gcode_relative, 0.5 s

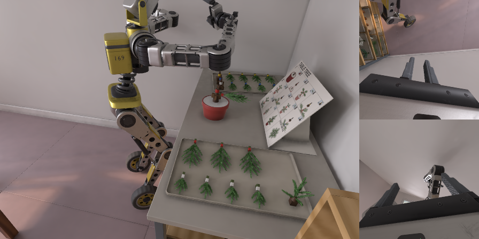R 413 19 1247, -15 97 20, 41 25 -88, 110. L 76 512 1014, -14 -12 -98, -67 74 0, 25. Base. Camera -100 -1097 1376, 26 79 -56, 95 -31 1

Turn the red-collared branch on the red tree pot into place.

T1 G91 G1 X111.1 Y-108.7 Z-23.6 A47.0 B75.7 C26.8 S110.0
